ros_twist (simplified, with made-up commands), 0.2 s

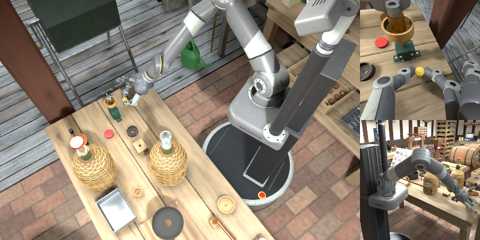R 639 323 55, 45 53 -72, 78 -63 2, 18, tips 0 -23 176, 30 106 171, 0 19 178, -30 106 170. Base. Camera -60 836 1249, 29 -41 -86, -82 -57 0

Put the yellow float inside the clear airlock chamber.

twist: {linear: {x: -0.001, y: 0.002, z: 0.054}, angular: {x: 0.00, y: 0.00, z: 0.00}}
gripper: {position: 0.004}
thumb: {thumb_x: 0.000, thumb_y: 0.000, thumb_z: 0.000}
index: {index_x: 0.000, index_y: -0.016, index_z: 0.009}
middle: {middle_x: 0.000, middle_y: 0.000, middle_z: 0.000}
ring: {ring_x: 0.000, ring_y: -0.022, ring_z: 0.014}
cmd_vel: {linear: {x: 0.000, y: 0.000}, angular: {z: 0.00}}
